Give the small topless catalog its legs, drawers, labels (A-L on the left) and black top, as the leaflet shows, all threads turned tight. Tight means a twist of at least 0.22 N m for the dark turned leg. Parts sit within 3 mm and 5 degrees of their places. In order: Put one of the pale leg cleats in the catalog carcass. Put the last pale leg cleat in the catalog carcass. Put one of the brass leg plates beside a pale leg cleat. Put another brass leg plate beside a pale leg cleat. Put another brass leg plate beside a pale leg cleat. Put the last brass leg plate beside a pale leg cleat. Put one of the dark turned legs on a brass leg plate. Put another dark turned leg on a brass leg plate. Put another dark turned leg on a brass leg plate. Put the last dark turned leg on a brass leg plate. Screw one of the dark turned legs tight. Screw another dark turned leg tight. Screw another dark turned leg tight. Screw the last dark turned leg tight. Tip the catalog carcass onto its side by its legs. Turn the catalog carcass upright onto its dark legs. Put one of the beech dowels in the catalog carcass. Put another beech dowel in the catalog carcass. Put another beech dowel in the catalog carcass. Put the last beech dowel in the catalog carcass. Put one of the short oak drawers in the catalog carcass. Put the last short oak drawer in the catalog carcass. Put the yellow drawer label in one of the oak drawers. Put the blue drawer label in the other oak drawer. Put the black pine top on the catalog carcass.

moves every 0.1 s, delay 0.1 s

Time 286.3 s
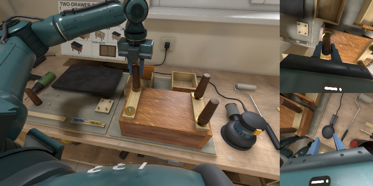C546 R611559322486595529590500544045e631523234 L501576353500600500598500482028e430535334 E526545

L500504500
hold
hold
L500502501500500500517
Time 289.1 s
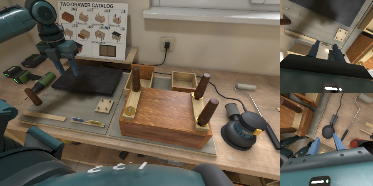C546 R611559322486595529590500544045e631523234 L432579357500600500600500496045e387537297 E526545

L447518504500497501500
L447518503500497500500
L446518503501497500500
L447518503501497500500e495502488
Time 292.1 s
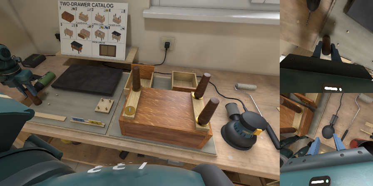C546 R611558322486595529590500544045e631523235 L374612360500600501600500508027e383538287 E526545

hold
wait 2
R496500500500494500500 L500492500
R492500499499486499500 L501483500
R485500496498474498500 L507475498500498500500
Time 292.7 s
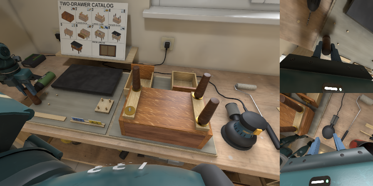C546 R609558322485595528587500549045e631523235 L374610360500600501600500508027e383538287 E526545

R478499495497463498500e495498513 L515471496500496500500
R473499494497454497500e492496519 L527474492500493500500e496501487
R472500493498449496500e490496523 L539480488500490500500e496503487
R472500493498447495500 L546484485500488500500e496502488
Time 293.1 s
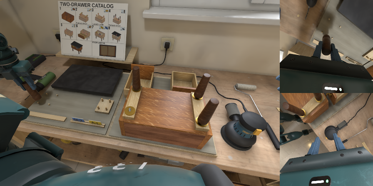C546 R600558320478597513547499588045e629523241 L383599357499600501599501516027e381538283 E526545

R472499493499447495500 L549485484499488499500e498500493
R472499494500447495500 L549486485499488499500e498500497
R473499494501447496500 L549486485500487499500e500500501
R474499495502447496500 L550486485500487500500e501500504
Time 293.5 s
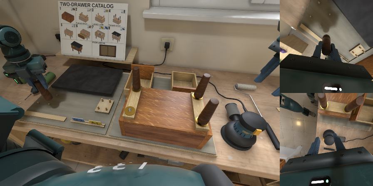C546 R588558317483599496471499596045e624522250 L403593351499600501594500533027e380538279 E526545

R474499495503447496500 L550486485500488500500e502500509
R473499496503447497500e488490512 L550486485499488499500e504500513
R473499497504447498500e489489510 L550486485499487499500
R473499497504447499500e490496511 L550486485500487499500
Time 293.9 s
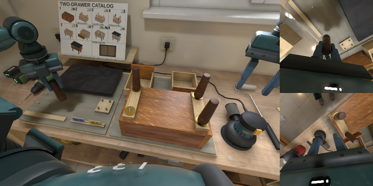C546 R577558315493599492417499555045e619519257 L422587345499600501588500548027e381538282 E526545

R473500497505448500500e491502512 L550486485500487499500
R473502498505448501500e492504511 L550486485499487500500
R473503498504449501500e493503509 L550485485499487500500
R477509498503457501500e495506508 L549486485500487500500
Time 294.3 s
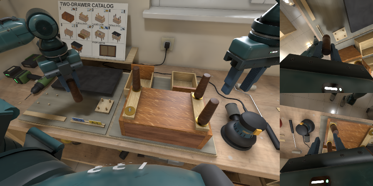C546 R564558314500600498404500472045e615519261 L446581338500600500576500565027e385538293 E526545

R482514499502468502500 L549486485500487499500
R490513499501482502500 L550486485500487499500
R496508500501493501500 L550486485500487500500
R500504500 L549486485500487500500
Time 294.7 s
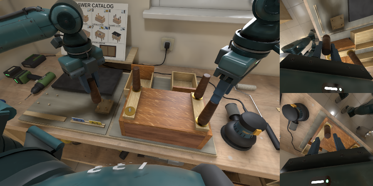C546 R558563313499600501423500436045e613523264 L467575332500600500562499578027e395536308 E526545

R500502500500500500500 L549486485500488499500e541487535
L548487486500488499500e542485531
R500500500 L544491486500488500500
L533502489499491500500
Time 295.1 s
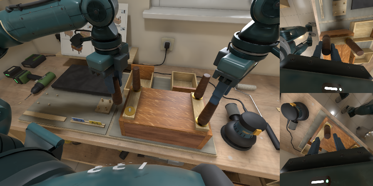C546 R558564313499600502423501436045e613523264 L488569325500600500548500588027e412530324 E526545

L521511494500494499500
L509513497
L502509499
L500504500
